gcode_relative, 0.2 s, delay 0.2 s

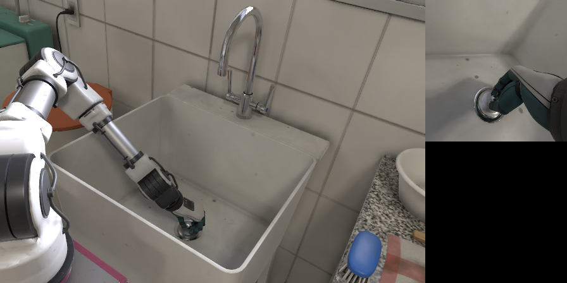R 761 -132 576, 9 9 -99, 61 -79 -1, 12, tips 15 31 124, 22 59 126, 4 57 125, -12 52 122. Camera 100 -527 1427, 73 39 -56, 53 -84 11

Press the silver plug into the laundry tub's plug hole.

G91 G1 X-0.3 Y0.4 Z-5.4 A0.0 B0.0 C0.0 S0.0
M100 (thumb) -0.3 2.8 -0.8
M100 (index) 0.0 -1.1 -0.5
